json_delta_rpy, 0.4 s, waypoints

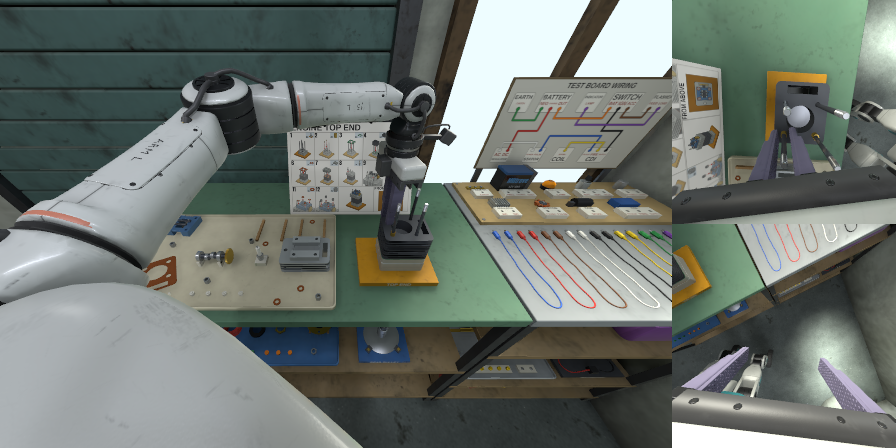R 405 -302 298, 0 0 -100, 0 -100 0, 128. L 568 178 148, 0 0 -100, -70 -72 0, 20. Base. Head 34 42. Camera 139 47 505, 62 42 -67, 56 -83 0

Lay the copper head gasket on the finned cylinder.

{"right": {"position": {"x": 0.1, "y": 0.0, "z": 0.1}}, "left": {"position": {"x": 0.0, "y": 0.0, "z": 18.3}, "grip": 0.20}, "base": {"forward": 0.1, "left": 0.1, "turn_left": 0.0}}
